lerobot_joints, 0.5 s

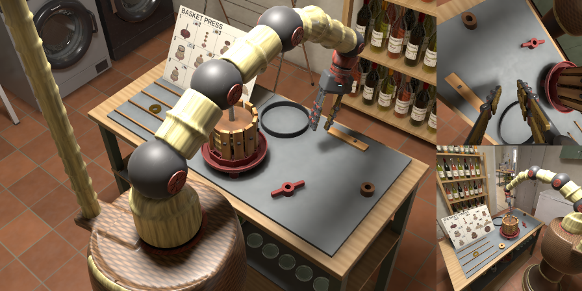R joints 13 62 11 56 3 73 -54, 691 -137 129, -36 13 -93, -58 74 33, 39. Torso joints 408. Base. Camera -533 -540 1315, 59 39 -71, 49 -87 -7
{"j1.pos": 12.9, "j2.pos": 62.3, "j3.pos": 10.6, "j4.pos": 56.0, "j5.pos": 2.7, "j6.pos": 72.8, "j7.pos": -54.4, "grip.pos": 29, "t1.pos": 407.8, "forward.pos": 0.0, "left.pos": 0.0, "turn_left.pos": 0.0}

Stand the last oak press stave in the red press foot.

{"j1.pos": 20.9, "j2.pos": 61.5, "j3.pos": 14.2, "j4.pos": 55.9, "j5.pos": 9.4, "j6.pos": 50.9, "j7.pos": -100.5, "grip.pos": 29, "t1.pos": 407.8, "forward.pos": -0.1, "left.pos": -0.1, "turn_left.pos": 0.0}
